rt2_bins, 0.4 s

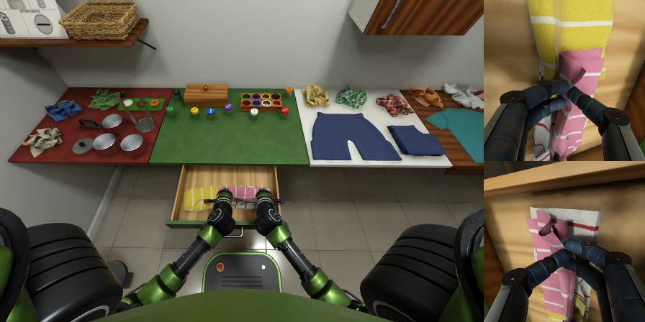R 409 -88 747, 37 0 -93, -93 0 -37, 0, tips 0 -2 141, 12 10 145, -12 2 144. L 409 70 747, 37 0 -93, 93 0 37, 0, tips 0 11 147, 12 -3 142, -12 -4 142. Base. Head 0 57. Camera 101 0 1565, 54 0 -84, 0 -100 0

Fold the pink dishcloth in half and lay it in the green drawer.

0 124 128 126 128 129 128 255 128 128 128 128 128 128 128 128 128 124 128 125 128 129 128 255 128 128 128 128 128 128 128 128 128 128 128 128 128 128
